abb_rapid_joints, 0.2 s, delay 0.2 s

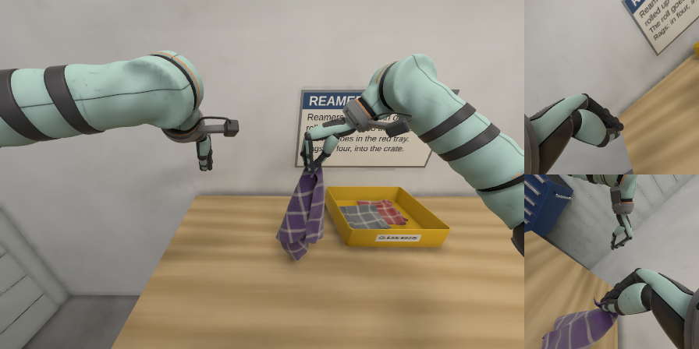R joints 93 54 -37 81 137 -100 11, 550 -108 332, 5 13 -99, 31 94 14, 0, tips 12 37 105, 18 41 105, 3 42 107. L joints 125 61 -81 101 109 -101 107, 557 122 331, 14 2 -99, -98 -14 -14, 0, tips 10 -38 102, 20 -40 105, 3 -43 106. Torso joints 209. Base. Head 0 18. Camera 181 0 509, 88 0 -47, 0 -100 0
T_ROB_R: MoveAbsJ [93.4,54.1,-37.4,81.3,136.6,-99.8,11.5], vmax, fine, tool0;
T_ROB_R: g_MoveTo 0.0;
T_ROB_R: Set_thumb [11.9,36.6,104.9];
T_ROB_R: Set_index [18.2,40.9,105.1];
T_ROB_R: Set_middle [3.4,42.1,106.9];
T_ROB_L: MoveAbsJ [124.5,61.4,-80.9,101.5,109.0,-101.5,107.3], vmax, fine, tool0;
T_ROB_L: g_MoveTo 0.0;
T_ROB_L: Set_thumb [10.1,-37.6,102.0];
T_ROB_L: Set_index [19.7,-39.8,104.8];
T_ROB_L: Set_middle [2.9,-42.8,106.1];
Set_torso [209.1];
Set_base [0.0,0.0,0.0];
Set_head [0.0,18.0];

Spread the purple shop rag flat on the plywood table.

T_ROB_R: MoveAbsJ [93.4,54.1,-37.3,81.3,136.6,-99.9,11.4], vmax, fine, tool0;
T_ROB_R: g_MoveTo 0.5;
T_ROB_R: Set_thumb [16.6,65.8,89.5];
T_ROB_R: Set_index [15.2,22.6,95.7];
T_ROB_R: Set_middle [4.2,28.8,99.5];
T_ROB_L: Set_thumb [10.8,-37.1,102.4];
T_ROB_L: Set_index [19.7,-40.5,105.3];
T_ROB_L: Set_middle [3.0,-41.4,105.8];
Set_base [-0.1,0.2,0.0];
Set_head [0.0,21.0];
